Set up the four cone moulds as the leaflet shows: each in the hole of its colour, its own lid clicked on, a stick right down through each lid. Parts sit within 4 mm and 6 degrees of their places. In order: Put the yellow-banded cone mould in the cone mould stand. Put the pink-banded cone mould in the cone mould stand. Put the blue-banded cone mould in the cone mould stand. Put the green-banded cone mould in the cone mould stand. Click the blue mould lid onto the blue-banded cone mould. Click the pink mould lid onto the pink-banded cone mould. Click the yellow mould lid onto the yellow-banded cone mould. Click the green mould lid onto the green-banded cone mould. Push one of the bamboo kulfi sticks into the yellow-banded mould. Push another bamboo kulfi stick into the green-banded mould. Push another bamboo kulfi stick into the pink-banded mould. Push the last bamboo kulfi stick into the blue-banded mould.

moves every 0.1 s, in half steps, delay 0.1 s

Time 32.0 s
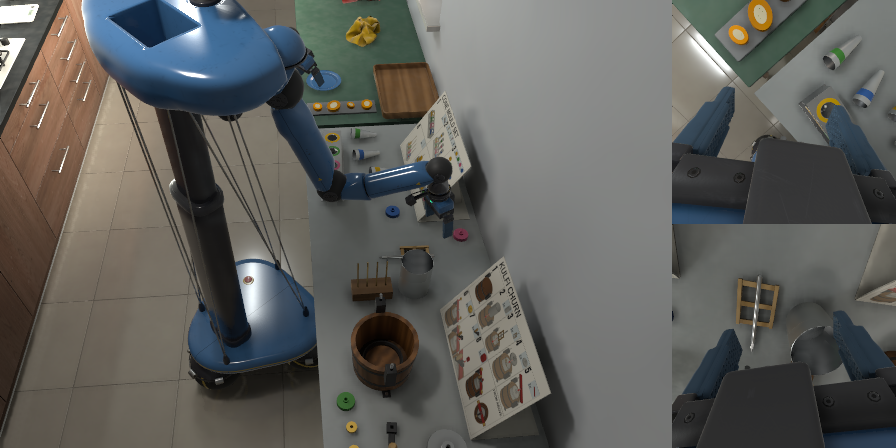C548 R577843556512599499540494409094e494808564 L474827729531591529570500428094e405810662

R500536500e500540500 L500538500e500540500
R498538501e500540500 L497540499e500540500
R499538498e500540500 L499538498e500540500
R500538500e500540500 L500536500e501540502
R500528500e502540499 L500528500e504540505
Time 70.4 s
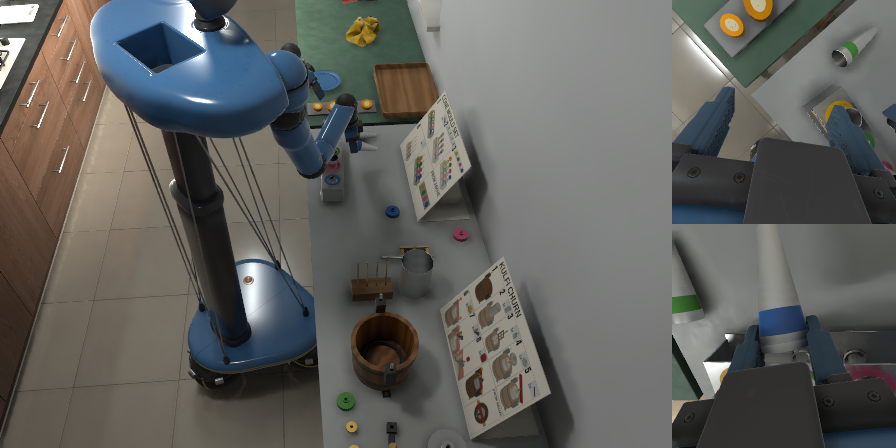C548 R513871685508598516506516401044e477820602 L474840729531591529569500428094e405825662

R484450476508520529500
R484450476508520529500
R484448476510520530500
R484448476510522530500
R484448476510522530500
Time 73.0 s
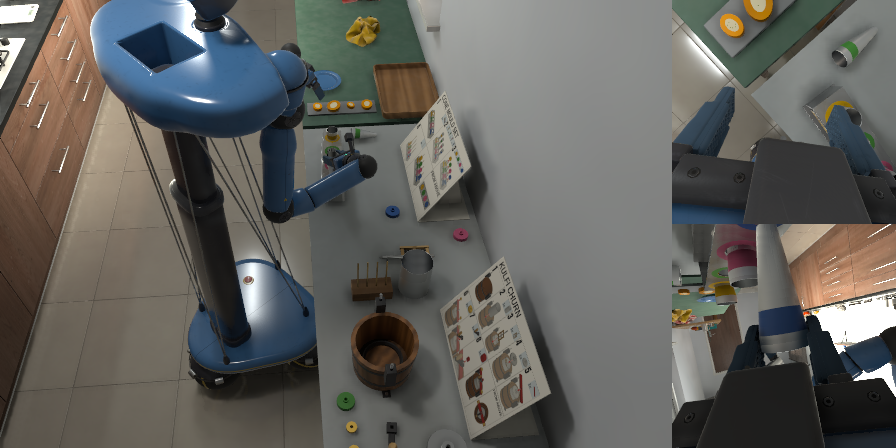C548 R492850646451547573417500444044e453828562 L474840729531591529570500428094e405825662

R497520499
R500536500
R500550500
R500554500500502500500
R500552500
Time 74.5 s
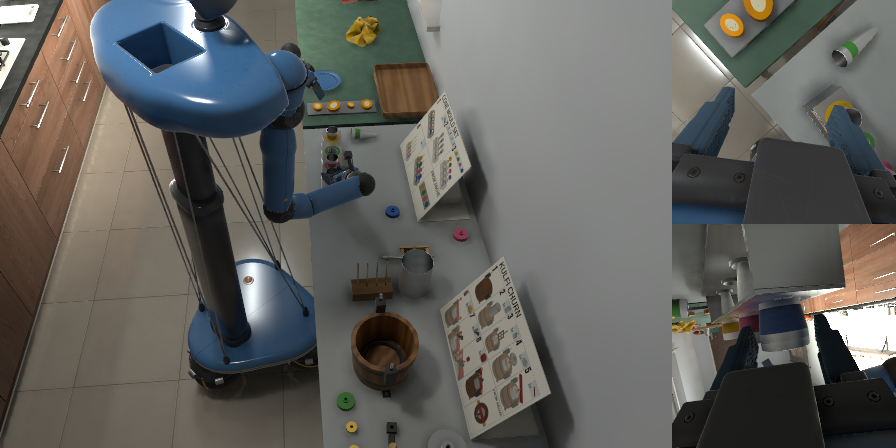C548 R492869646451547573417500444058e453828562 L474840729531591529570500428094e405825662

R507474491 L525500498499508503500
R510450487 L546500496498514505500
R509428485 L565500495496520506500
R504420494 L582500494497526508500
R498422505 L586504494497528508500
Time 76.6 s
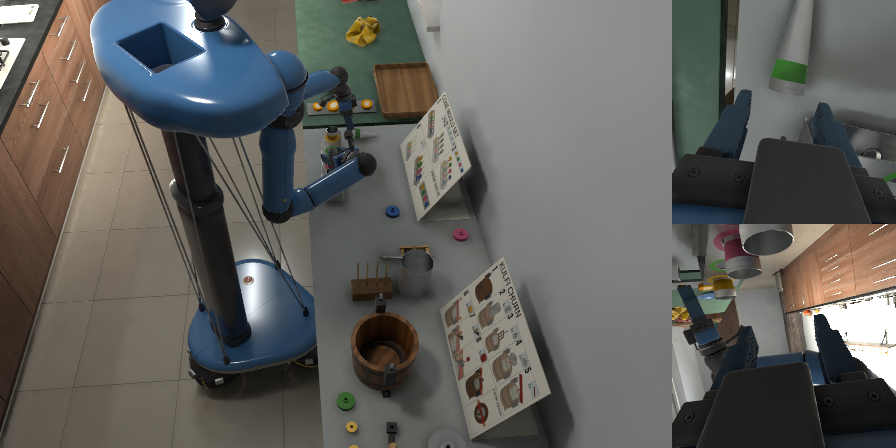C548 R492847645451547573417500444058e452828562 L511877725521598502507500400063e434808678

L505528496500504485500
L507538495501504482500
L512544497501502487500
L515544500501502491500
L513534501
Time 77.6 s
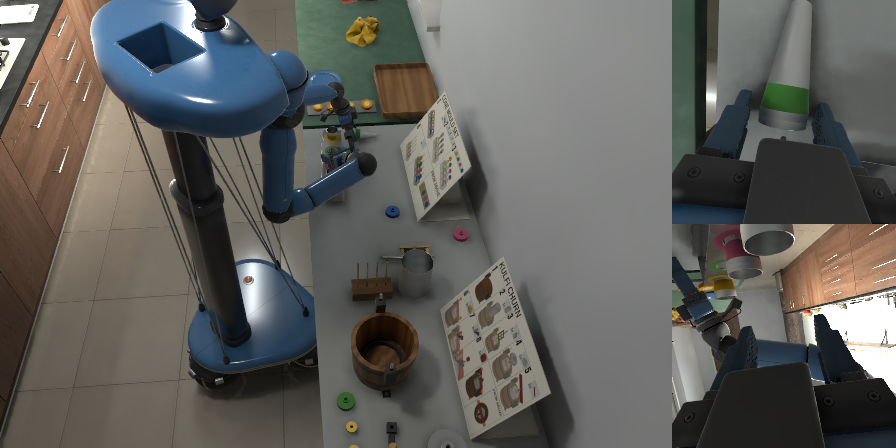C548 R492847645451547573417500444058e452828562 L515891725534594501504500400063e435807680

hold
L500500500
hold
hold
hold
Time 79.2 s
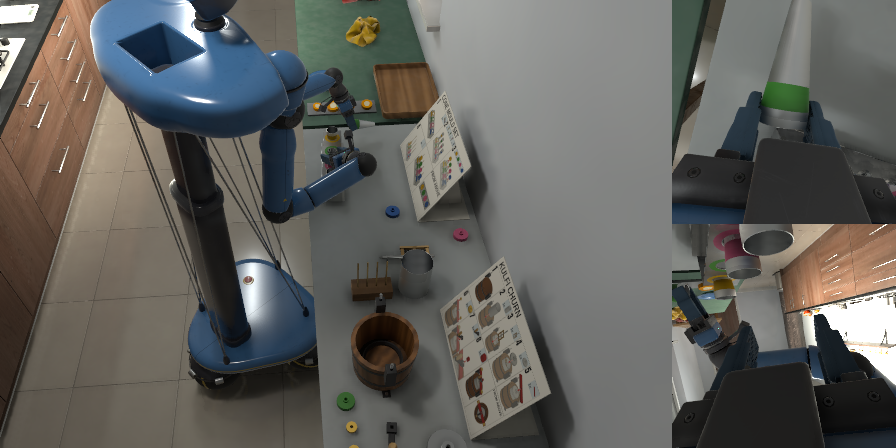C548 R492847645451547573417500444058e452828562 L513875720533594488532477408044e430810678

L493468483477474501500
L493466483475474502500
L494466485475472502500
L496468486477472501500
L496468484477474501500
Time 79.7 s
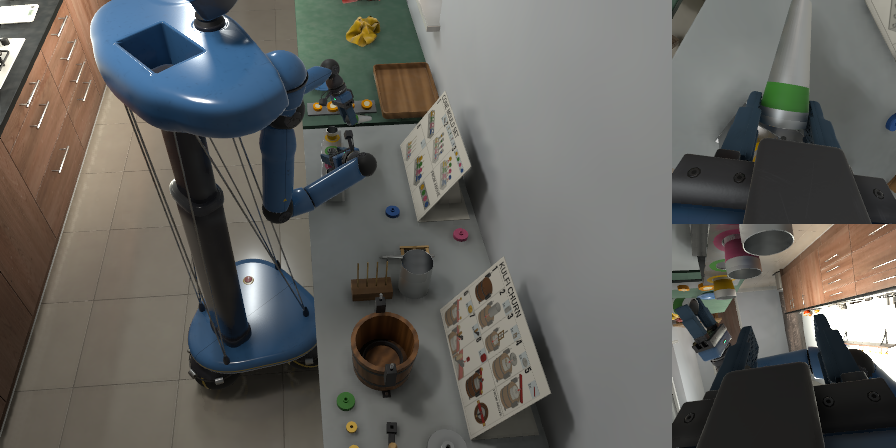C548 R492847645451547573417500444058e452828562 L511866716537590477555459427044e428812679

L494468485475474502500
L494468485475472502500
L496468486476472499500
L496468486476472499500
L496466486475474502500
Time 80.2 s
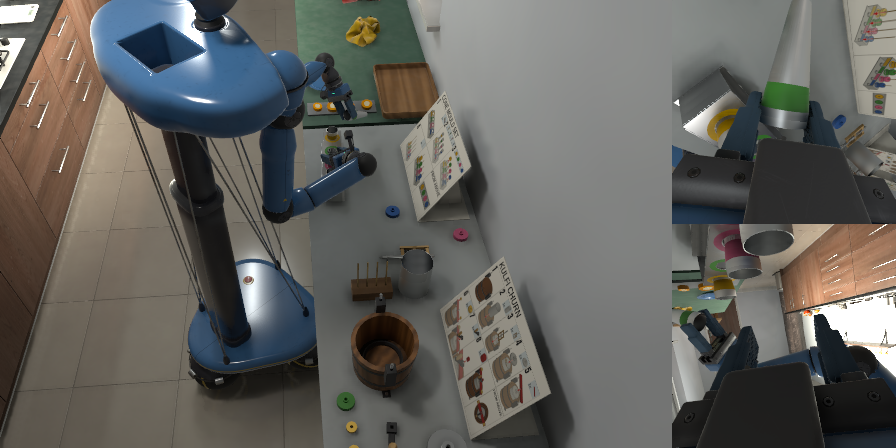C548 R492847645451547573417500444058e452828562 L510857712544584467571445456044e425814678

L494466485475474502500
L495466487477472501500
L496466486477472501500
L496464484475474502500
L494464485475474502500
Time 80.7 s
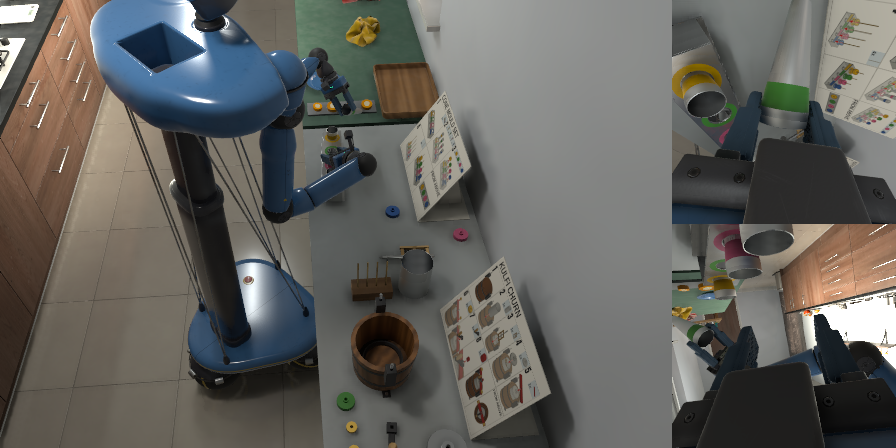C548 R492847645451547573417500444058e452828562 L509848708551576461580441489044e421816677

L494468485477472501500
L492472482477472501500
L491478478477474501500
L490482476474474500500
L489486474474472500500
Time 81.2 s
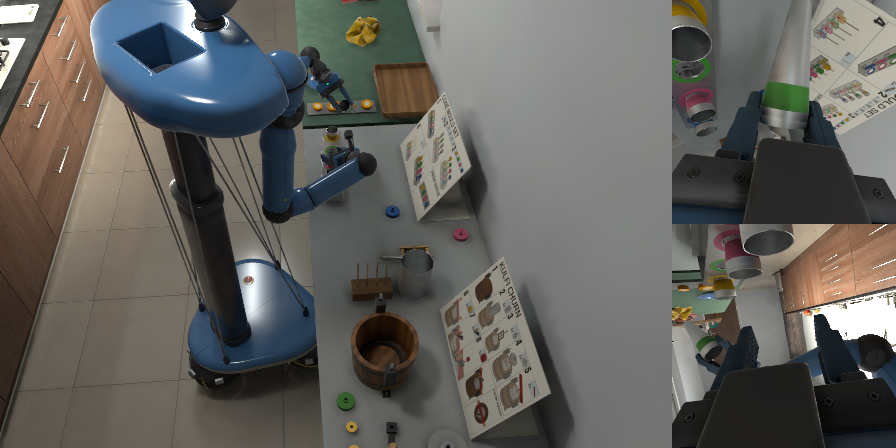C548 R492847645451547573417500444058e452828562 L506840703561567459579443524044e415820672

L487490473477472501500
L485496469477474501500
L485498469477474501500
L486500471475472502500
L487502473475472502500
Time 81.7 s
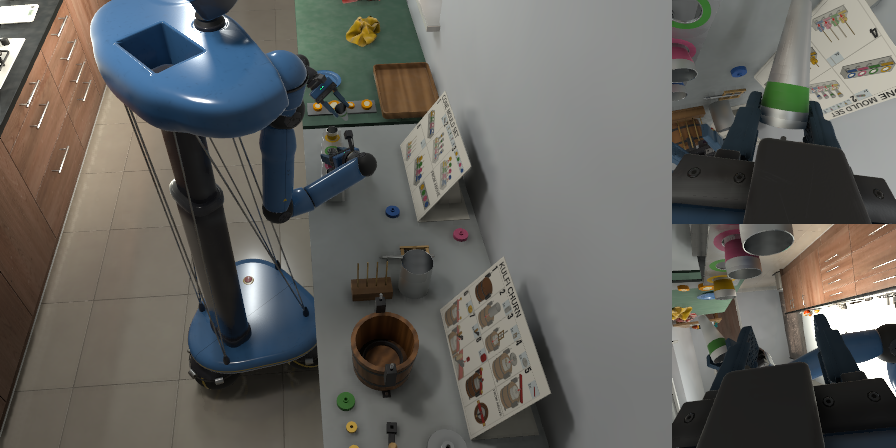C548 R492847645451547573417500444058e452828562 L503839695571559462569454557044e406825663

L487504475477472501500
L487504475477472501500
L488506477477474501500
L488508477477474501500
L489508479477472501500
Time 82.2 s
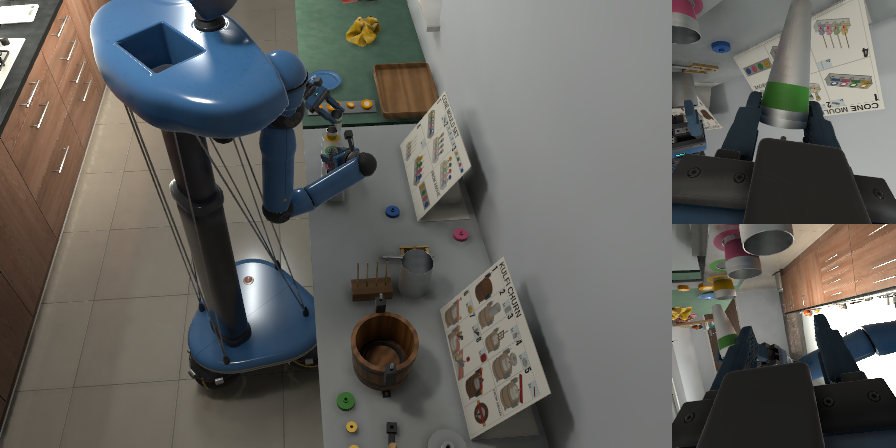C548 R492847645451547573417500444058e452828562 L499841688579553469551471581044e396828653

L489508479477472501500
L489510479477472501500
L488512481477472501500
L490522487477476501500
L494530492480478500500
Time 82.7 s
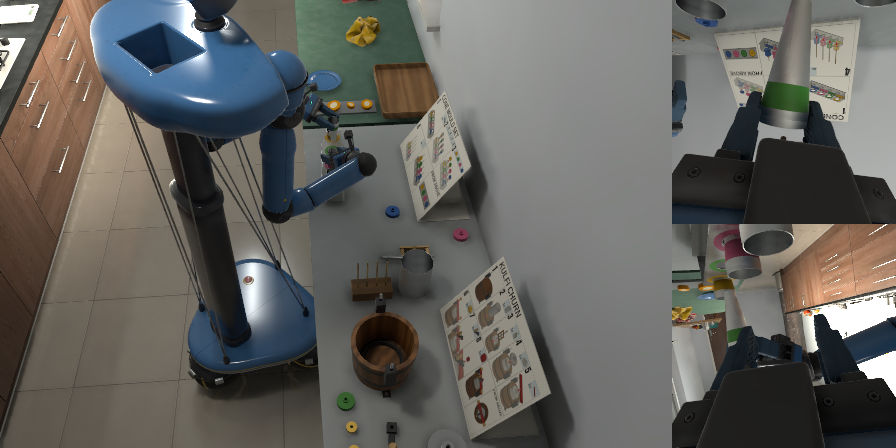C548 R492847645451547573417500444058e452828562 L496845683585548479528492596044e386828644

L498528496487484499500
L500520500492490501500
L498512501
hold
L500500500500500500500
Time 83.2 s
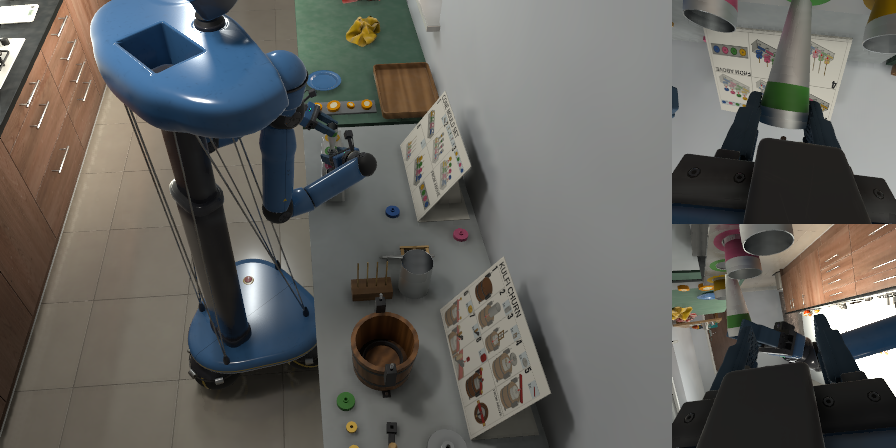C548 R492847645451547573417500444058e452828562 L496849683587547483519500598044e383828642

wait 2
L500508500
L500520500
L499536498
L499548498
L500554500
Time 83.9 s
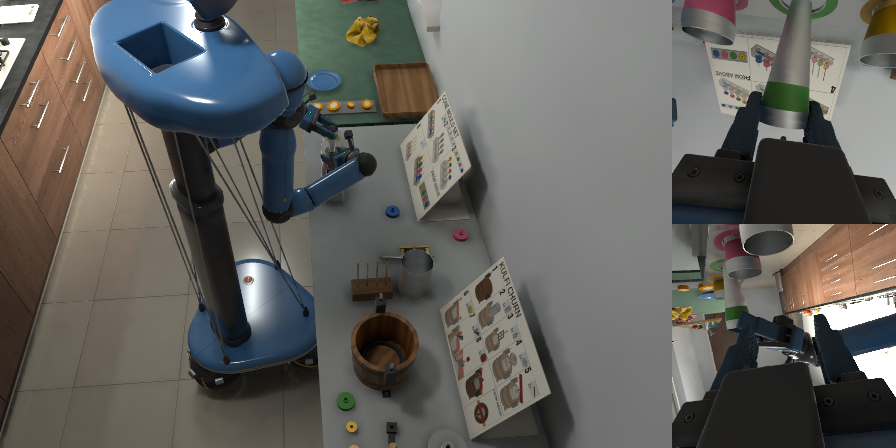C548 R492847645451547573417500444058e452828562 L496856682587547483519500598044e383828642

L500552500
L500542500500498500500
L500530500
L498524501
L498518501500500500514
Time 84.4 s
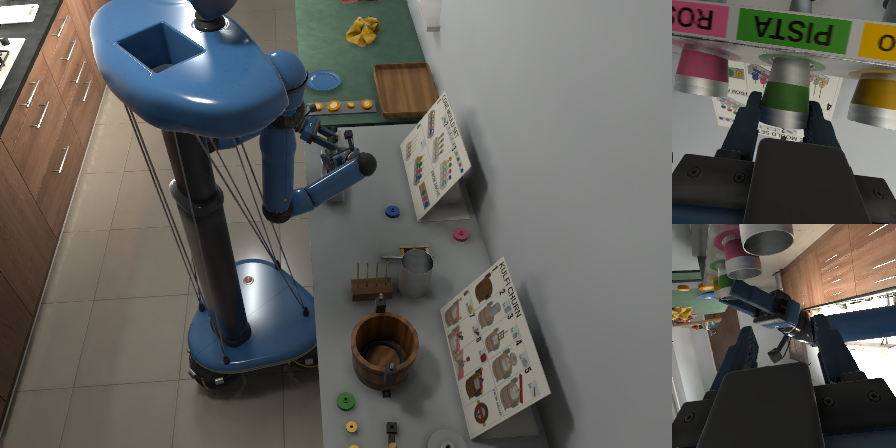C548 R492847645451547573417500444058e452828562 L496867683587547484519500598044e384828642

L500510500
hold
hold
hold
hold
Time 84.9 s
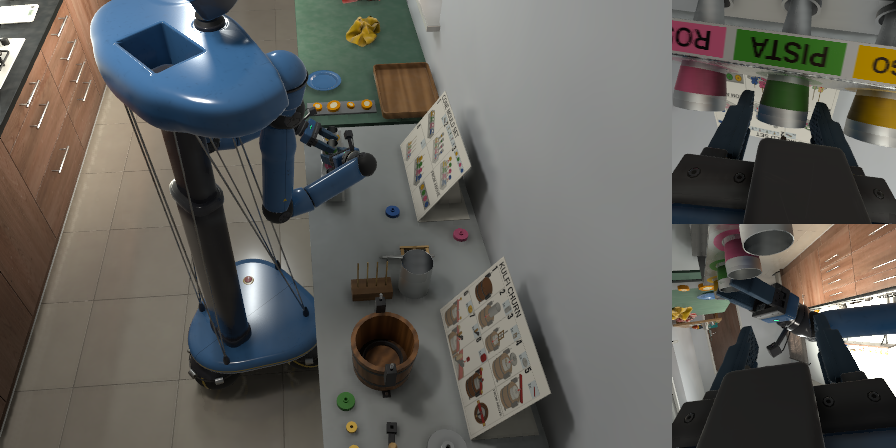C548 R492847645451547573417500444058e452828562 L496869683587547484518500598058e384828642

hold
R500500500500500500510 L498498501
R505500502500498496500 L494488500
R512500504501494491500 L488474503
R523502503501490487500 L472460510503504503500
R533502506502486480500 L453452517509508505500
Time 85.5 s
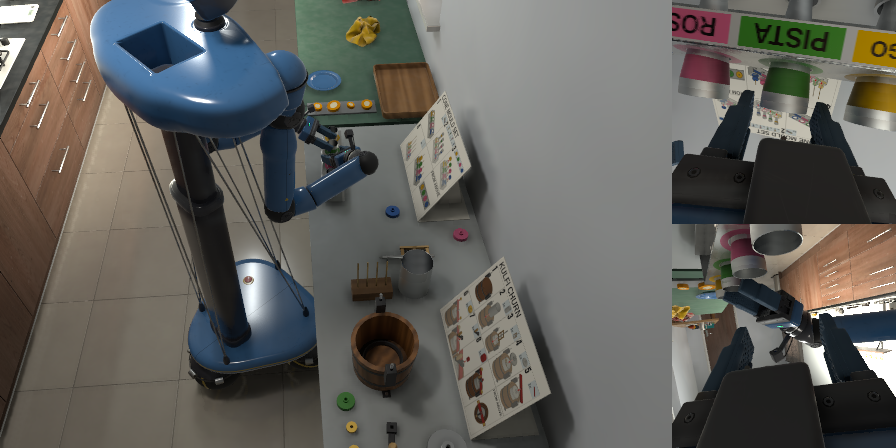C548 R495847646451549572420506441068e455828564 L492864684586548483520499598058e382828641

R541502509504482472500 L436468529518512506500
R545502509503480471500 L427490539525518509500
R545502509503480471500 L424502542527520513500
R546504511505480470500 L424504542527522513500
R546504511504480468500 L424504542529522512500
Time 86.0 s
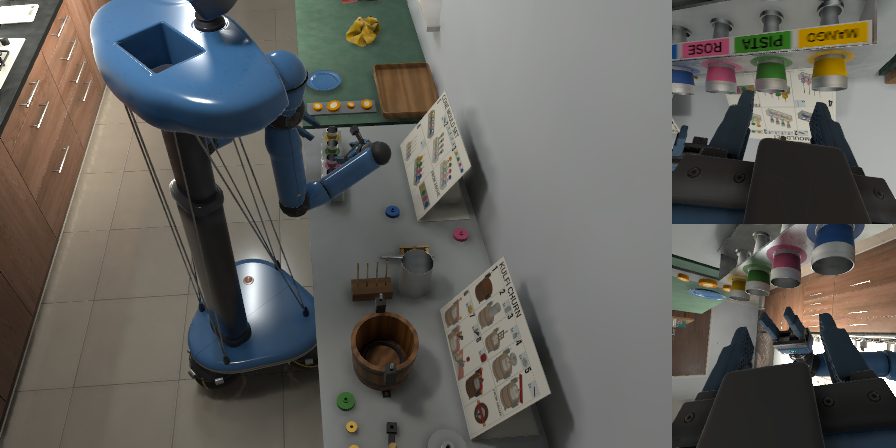C548 R507848649453560565437528428068e467828571 L473860694579559481536481591058e383828638

R547502509502482469500 L423504545530520514500
R546500507503482471500 L423504545528520514500
R547502504503480471500 L423504543528522514500
R548504500500480470500 L423504543527522517500
R550504495498480468500 L421504546526520520500
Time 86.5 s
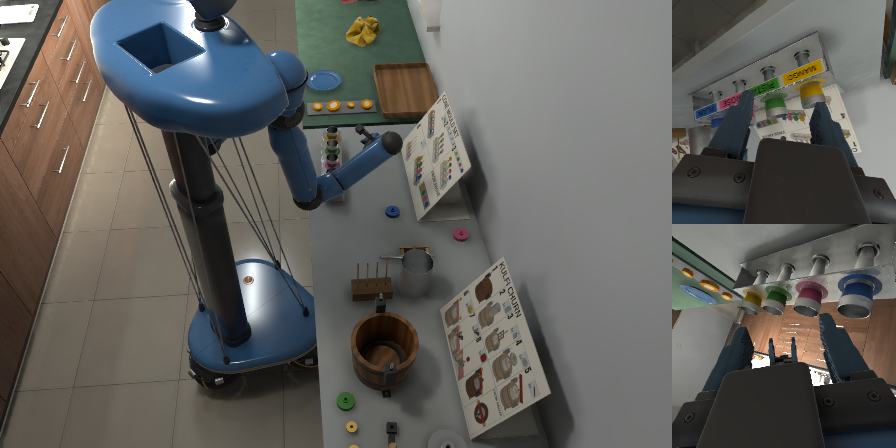C548 R520849650461572558462545419068e477827576 L452861706567573485556464575058e386828640

R549502488496482469500 L421506546526518520500
R549502482494482470500 L423506545524518522500
R547506478492480471500 L423504543523518525500
R544510475492480471500 L421504544523518525500
R540516472492480471500 L421506546522518526500
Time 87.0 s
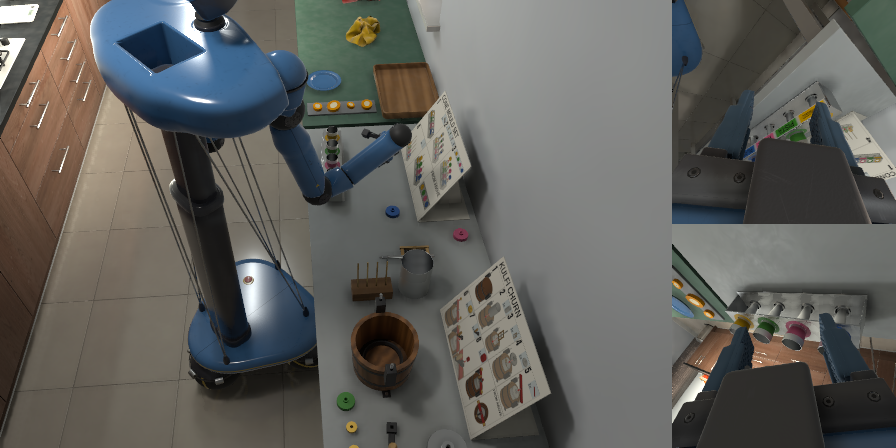C548 R533850645473584547492547412068e483825579 L430862718549587493575462555058e387828645

R535522470490478472500 L421508546522520526500
R528528469491478473500 L418510547520520526500
R523534467492478475500 L416514548518520527500
R518540464489476474500 L414518549515522526500
R515542463487476475500 L412520549513524527500
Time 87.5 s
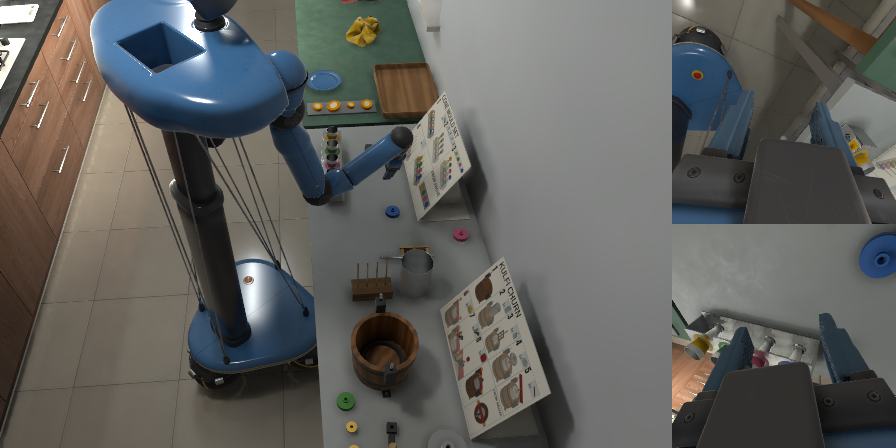C548 R541859636487593535523537410068e481826578 L408866731527596502591474533058e388828652

R516540465490476476500 L410522550512524528500
R516542465490476476500 L410524550510524528500
R518542464489476474500 L415526546507522527500
R517542463489476474500 L424522540507520523500
R518540464490476476500 L446516531505514517500
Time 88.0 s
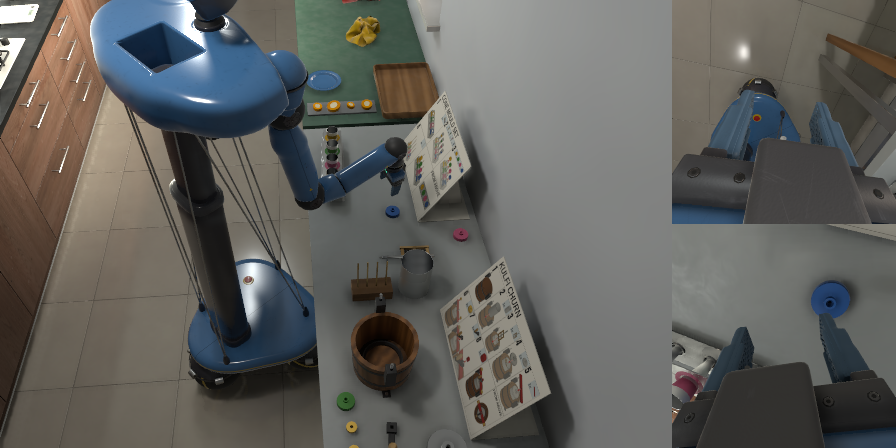C548 R546871626502597524550519416068e475827574 L385872744505600507599495511058e387827661

R516540465490476476500 L467510520503510512500
R516542470490478476500 L484504509
R512544476492480480500
R507538486494486485500 L500500500501500502500
R502528495498492490500
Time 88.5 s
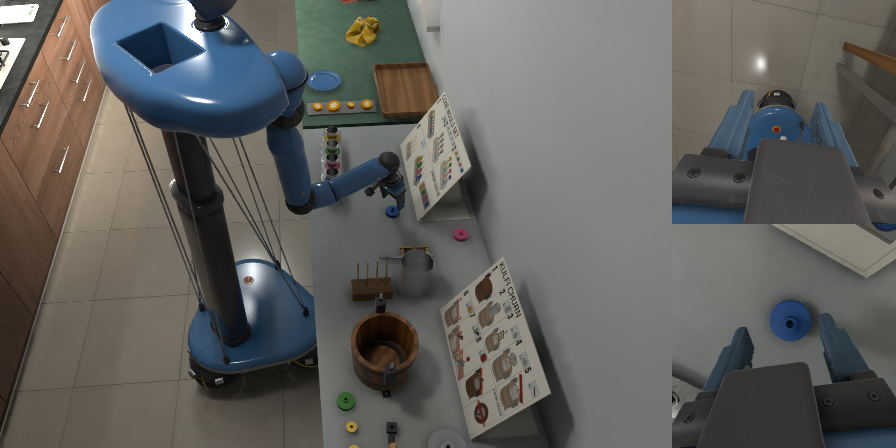C548 R549882619517597518568501427068e469828571 L380873746499600508600500507058e386827663

R500514500500496496500
hold
hold
hold
R499508498
R501518497
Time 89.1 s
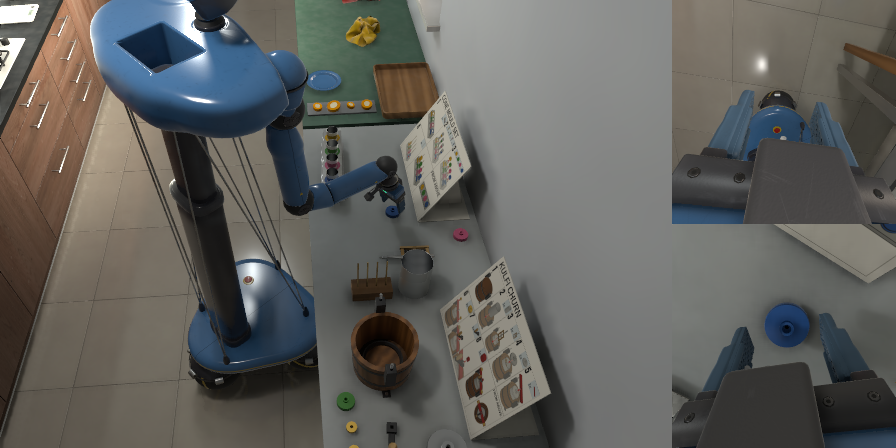C548 R549884619519597518569500428068e468828571 L380874746499600508600500507058e386827663

R499526498
R500530500
R500528500
R500520500
R499512498
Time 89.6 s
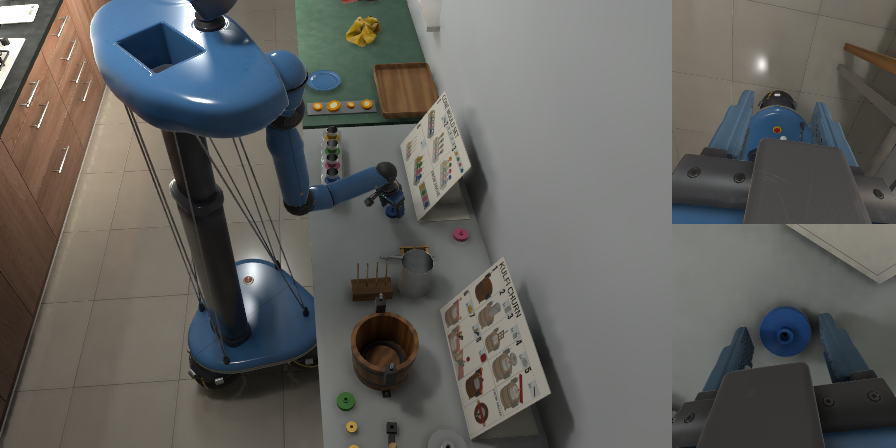C548 R549892618518597518569500428068e468828571 L380874746499600508600500507058e386827663

hold
hold
R500498500500500500470
hold
hold
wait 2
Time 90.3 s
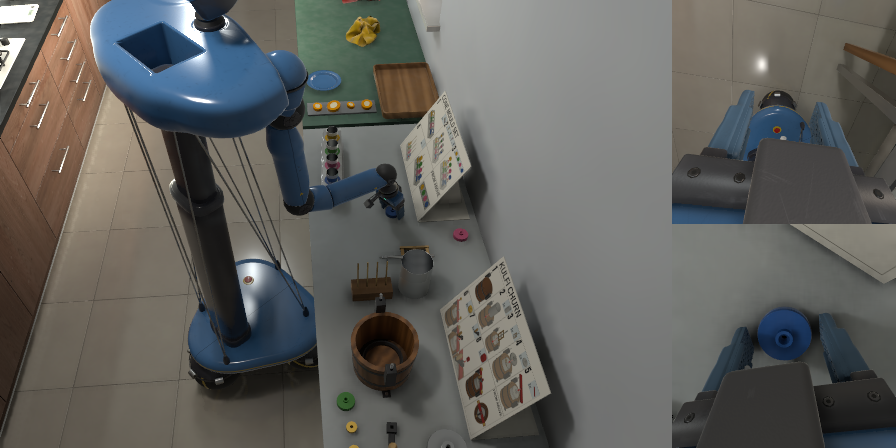C548 R549892618519597518569500428061e468828571 L380874746499600508600500507058e386827663

hold
hold
hold
R498488501
R496472502
R485450506500496500500
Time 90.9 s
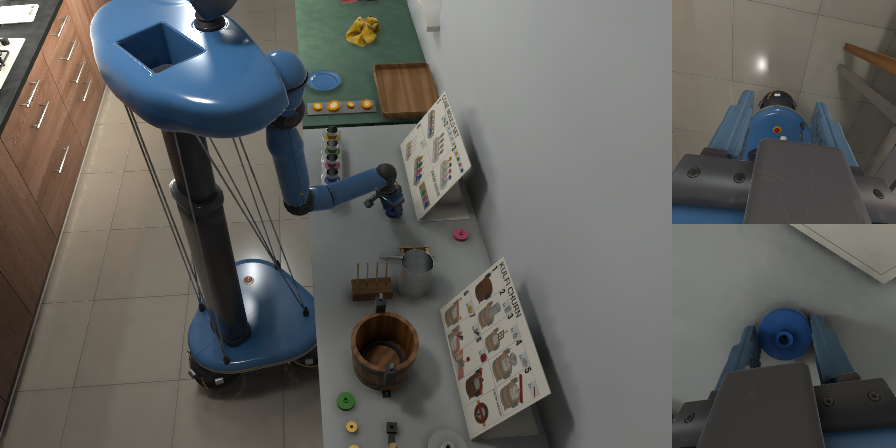C548 R549891618519597518569500428052e467828570 L380873746499600508600500507058e386827663

R470432512500492500500
R456422520500490500500
R445420525500488500500
R442418526501488502500
R442420526499486503500
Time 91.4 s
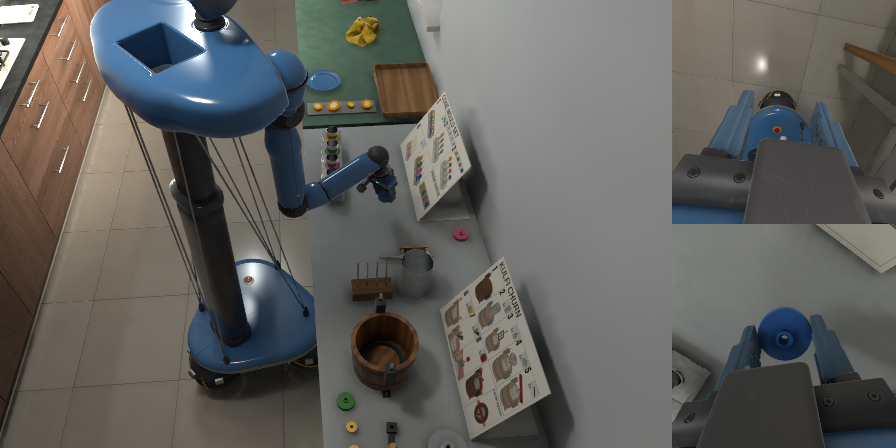C548 R538871623518596519575499434052e462828568 L380874746499600508600500507058e386827663

R436428529499486503500
R428438534501486502500
R417460539500486500500
R407482543500486500500
R403496543501484502500
